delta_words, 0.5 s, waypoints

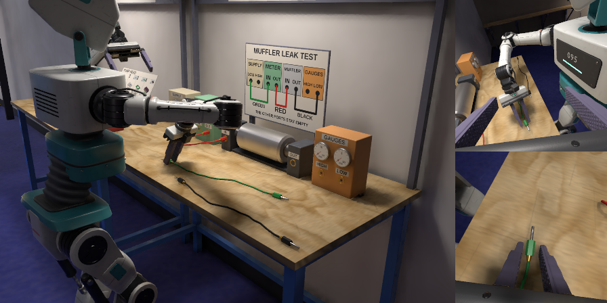R -225 569 1512, -36 89 29, 62 0 78, 30. L -369 233 1619, 43 45 -78, -88 3 -47, 128. Base. Camera 585, 0 33 94, 100 0 0

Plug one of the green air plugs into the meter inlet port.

R down 1 tipaway 0 close 30 L right 0 B500500500
